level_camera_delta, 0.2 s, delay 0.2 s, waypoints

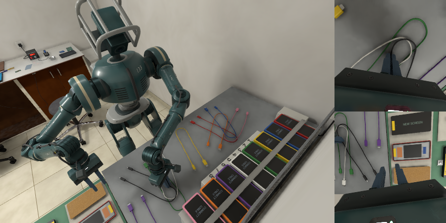R -344 639 307, 25 94 -23, -69 0 -72, 28. L -78 753 347, 19 98 -10, -47 0 -88, 3. Base. Camera 766, -7 66 74, 99 10 0

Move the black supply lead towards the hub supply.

R500500500 L500489501500501500498 B500500500
